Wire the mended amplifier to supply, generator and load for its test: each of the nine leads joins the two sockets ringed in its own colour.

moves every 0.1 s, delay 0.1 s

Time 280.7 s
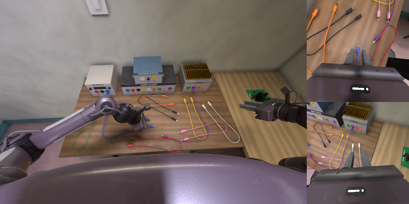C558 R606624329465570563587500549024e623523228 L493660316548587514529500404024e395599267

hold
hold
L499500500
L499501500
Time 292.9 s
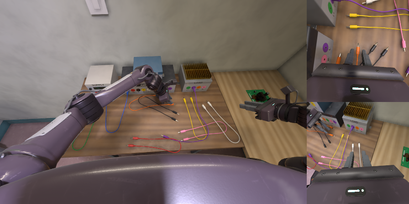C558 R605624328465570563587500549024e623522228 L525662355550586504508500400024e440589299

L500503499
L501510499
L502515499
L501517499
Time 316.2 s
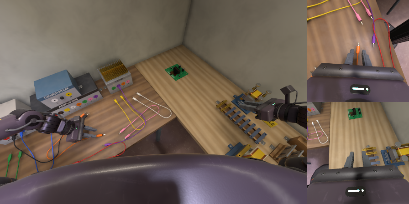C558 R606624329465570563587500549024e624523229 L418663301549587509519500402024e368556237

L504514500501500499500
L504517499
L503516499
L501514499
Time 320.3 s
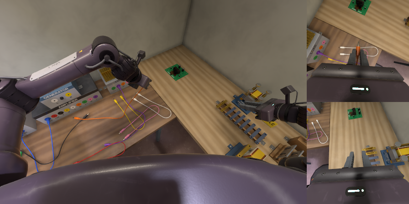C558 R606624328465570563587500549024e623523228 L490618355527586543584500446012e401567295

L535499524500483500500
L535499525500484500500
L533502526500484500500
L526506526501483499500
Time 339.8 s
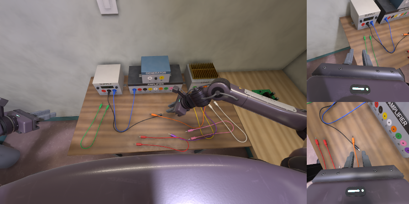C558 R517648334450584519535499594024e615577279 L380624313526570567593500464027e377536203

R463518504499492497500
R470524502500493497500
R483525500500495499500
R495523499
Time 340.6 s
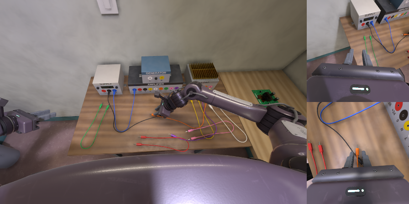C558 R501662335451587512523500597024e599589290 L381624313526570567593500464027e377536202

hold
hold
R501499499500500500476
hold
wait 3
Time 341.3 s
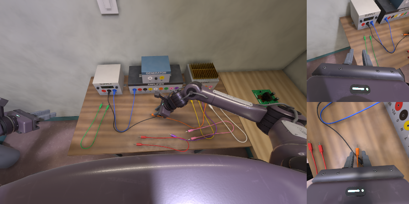C558 R501662335451587512523500597024e599589290 L381624313526570567593499464027e377536202

hold
hold
hold
R500504501500502500500
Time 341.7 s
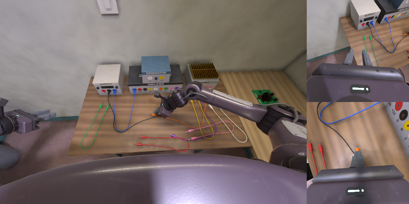C558 R501662335451587512523500597000e599589290 L381624313526570567593500464027e377536202

R497511504500505500500
R496515504500506500500
R498514501500505500500
R500510498500503499500
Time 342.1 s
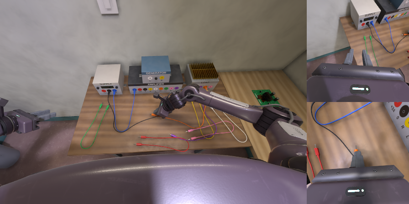C558 R500666337452587514529500596000e597591290 L381624313526570567593500464027e377536202

R499504494
R499501494500501500518
hold
hold
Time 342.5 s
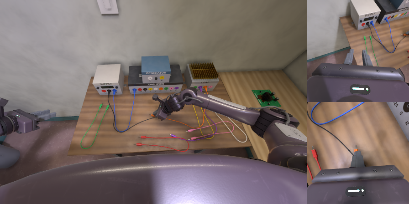C558 R499669336453587516532500595000e597593289 L381624313526570567593500464027e377536203

hold
hold
hold
R501503499
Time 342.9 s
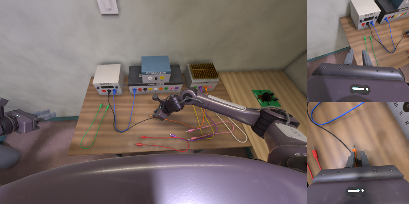C558 R499669335453587516532500595018e597593289 L381624313526570567593500464027e377536203

R501506499
R502508498
R502509498
R501507499
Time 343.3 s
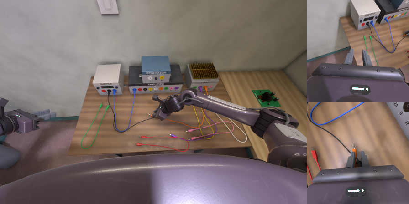C558 R499670336453587516532500595018e597593289 L381624313526570567593500464027e377536203

R500503499
R500503499501500500482
hold
hold
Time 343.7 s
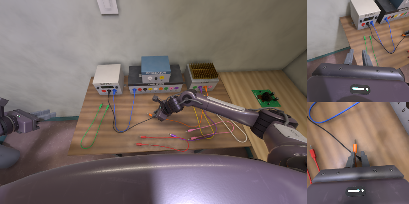C558 R499671336453587516532500595018e596593289 L380624313526570567593500464027e377536203

hold
R502504500
hold
hold
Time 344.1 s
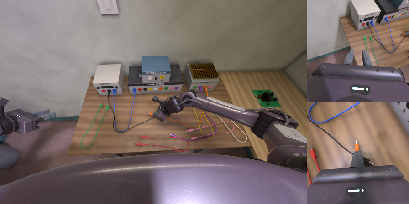C558 R499671335453587516532500595000e597593289 L381624313526570567593499464027e377536203

hold
R502503500500500499518
Re498498504
hold
R502503500500500500500
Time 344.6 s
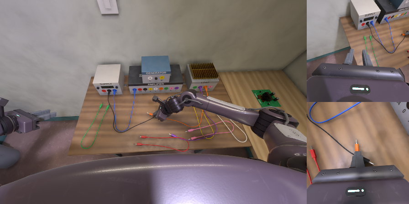C558 R499671335453587516532499595000e597593290 L381624313526570567593500464027e377536203

hold
R503505499
R503498499
R505489498
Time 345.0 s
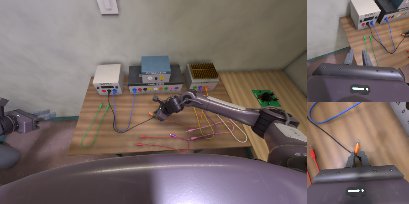C558 R499671335453587516531500595018e597593290 L381624313526570567593500464027e377536203

R505481498
R505476498
R504481498
hold
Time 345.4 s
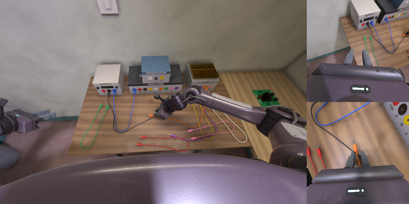C558 R501663335453587516532499595018e599590289 L381624313526570567593500464027e377536202

hold
hold
hold
R499493499500497500508
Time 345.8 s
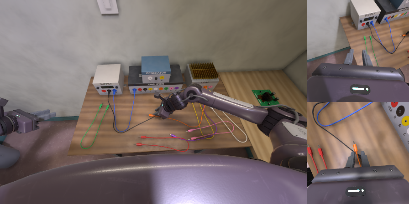C558 R501662335453587516532500595018e600589289 L381624313526570567593499464027e377536202

R497487499500494500500
R493489499500492500500
R491496500500491501500
R494506500500493501500
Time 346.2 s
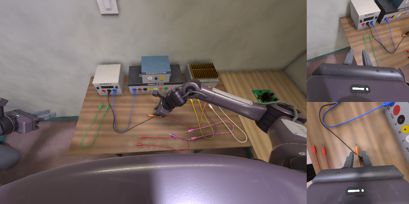C558 R499658335452587511522500597026e599588292 L381624313526570567593500464027e377536203

R499512499500497500500
R501509499500499500500
hold
hold
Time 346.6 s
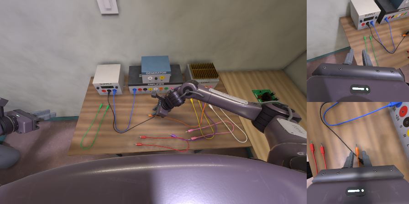C558 R498662335451587509517500598026e596589293 L381624313526570567593500464027e377536202

hold
R492502500500499499496
R483506500
R481512501500498498500
R484516501500498498500
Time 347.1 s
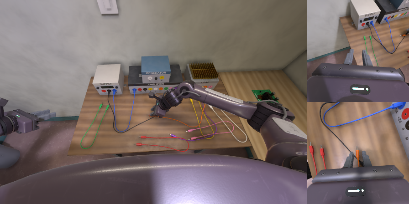C558 R494663335451587508516500599026e593591294 L380624313526570567593500464027e377536202

R490517501500499499500
R498515499
R507509498
R512505497
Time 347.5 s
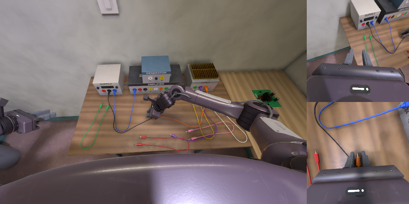C558 R489671335453588507514500599022e587594296 L381624313526570567593499464027e378536202

R514502497
R513500498
R509500498
R505500498
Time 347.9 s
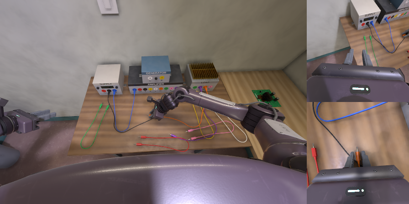C558 R494672335453588507515500599022e590593294 L381624313526570567593500464027e378536202

R503500499
hold
R502500499500500500478
hold
hold
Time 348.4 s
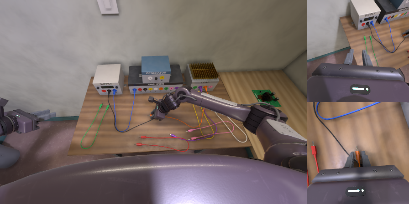C558 R495672334453588507515500599022e591593293 L381624313526570567593499464027e378536202

hold
hold
hold
hold
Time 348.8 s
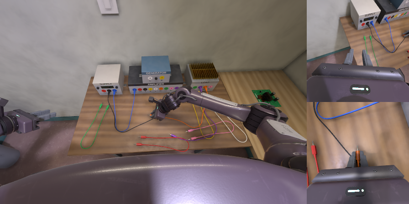C558 R495672334453588507515500599013e591593293 L381624313526570567593499464027e378536202

hold
R502490499e502494504
R504479499
R505469500500504500500
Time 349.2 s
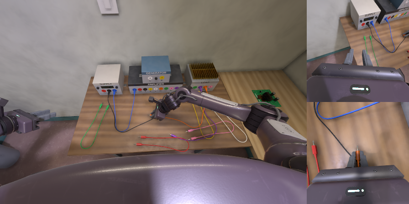C558 R496671334453588507515500599012e592592294 L381624313526570567593499464027e378536202

R505465500500509500500
R505465502500513500500
R505468503500517500500
R504470503500518501500
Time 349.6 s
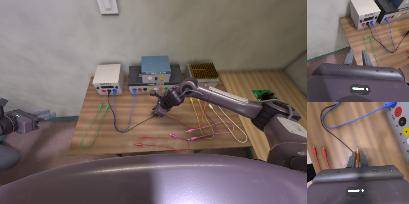C558 R498656335454588513527500596012e596588294 L381624313526570567593500464027e377536202

R503471504500518501500
R503471506500519500500
R504471508501519500500
R507474512501518500500
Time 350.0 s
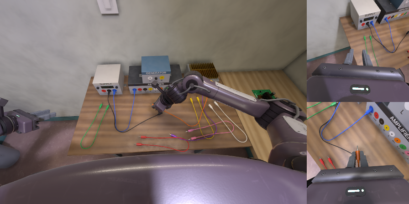C558 R499643337459588525553500585012e597586294 L381624313526570567593500464027e377536202

R510480516500518501500
R513491521500519501500e496494507
R515502524500519500500
R515511523500518500500
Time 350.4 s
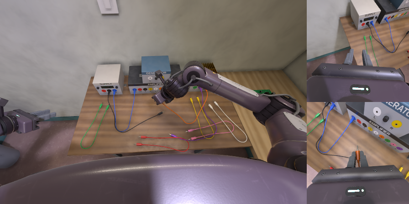C558 R503635345468587537575500566012e596584297 L381624313526570567593499464027e378536203

R513517520501518500500
R512521518501519500500
R510523516501519500500
R509524515501518500500
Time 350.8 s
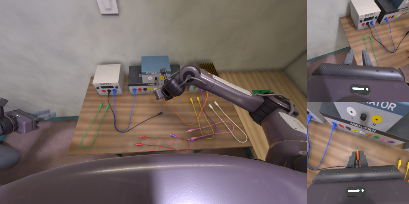C558 R508642355479587544591500543012e593586297 L381624313526570567593500464027e377536202

R507524515501518500500
R506525514500518500500
R504524514501516500500
R502522512501510500500
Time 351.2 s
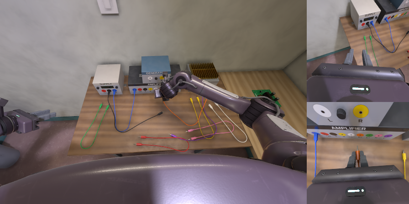C558 R511654362493587549599499516012e587591298 L381624313526570567593500464027e378536202

R501518509
R501509505
R501502501500500501500
hold
